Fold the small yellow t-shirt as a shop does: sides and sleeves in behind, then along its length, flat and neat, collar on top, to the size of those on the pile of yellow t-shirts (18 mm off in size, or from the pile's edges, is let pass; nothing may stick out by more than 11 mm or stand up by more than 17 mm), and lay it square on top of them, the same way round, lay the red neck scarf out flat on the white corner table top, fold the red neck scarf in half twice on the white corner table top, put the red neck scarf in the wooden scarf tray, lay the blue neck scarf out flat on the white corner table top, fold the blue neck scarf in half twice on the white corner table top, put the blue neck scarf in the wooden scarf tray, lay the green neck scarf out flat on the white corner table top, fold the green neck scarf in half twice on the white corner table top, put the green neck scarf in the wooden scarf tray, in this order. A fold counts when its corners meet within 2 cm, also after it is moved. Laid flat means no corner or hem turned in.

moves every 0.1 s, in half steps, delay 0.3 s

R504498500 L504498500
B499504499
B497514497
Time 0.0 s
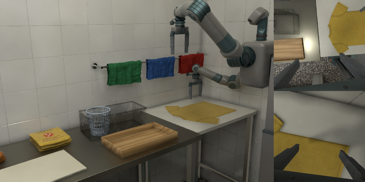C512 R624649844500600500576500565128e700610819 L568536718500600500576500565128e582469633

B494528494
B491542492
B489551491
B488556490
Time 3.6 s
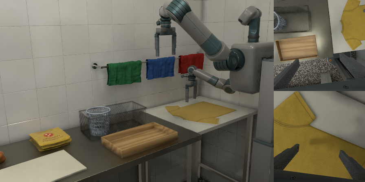C512 R610649822498600500560501580128e683610786 L543536692501600500580499560128e551469607

R548496550504446502500e518504504
R550498550506444501500e518506504
R554498550506442501500e520506502
R556498549506442499500e520506502
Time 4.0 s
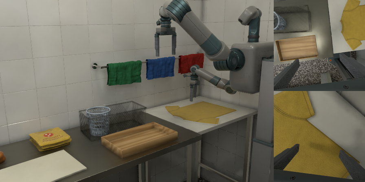C512 R616649829496600502539500592128e686611786 L543536692501600500580499560128e551469607

R558498549506444499500e520504504
R558498547506444499500e518504504
R558500545506446498500e518504502
R558500541508448497500e518504502
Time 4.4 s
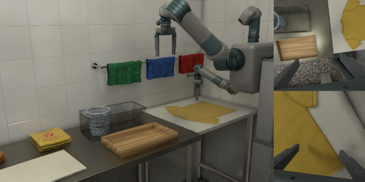C512 R625648838495600503505497600128e690613786 L543536692501600500580499560128e551469607

R557500539508452497500e518504502
R553500536506454498500e518504502
R551500532506458498500e514502503
R544500526504462498500e512502503
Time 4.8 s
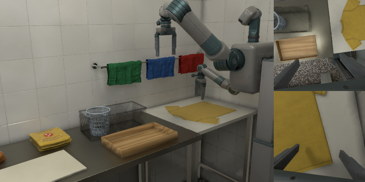C512 R632649845495600504478495597128e693614787 L543536692501600500580499560128e551470607

R540500523504466498500e510500501
R536500519504472498500e508500501
R531500515504478498500e506500501
R525498512502484498500e504500502
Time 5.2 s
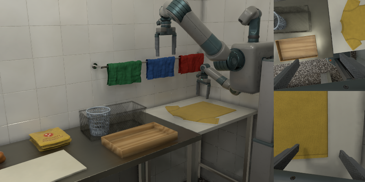C512 R640649850494600506455492589128e696615787 L543536692501600500580500560128e551469607

R517498509502488498500
hold
R506498501
hold
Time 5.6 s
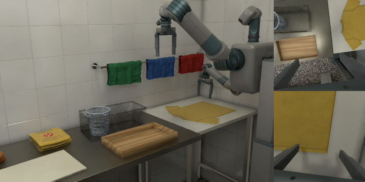C512 R646649853495600507442491581128e698615787 L543536692501600500580500560128e551469607

hold
hold
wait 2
R504498498
hold
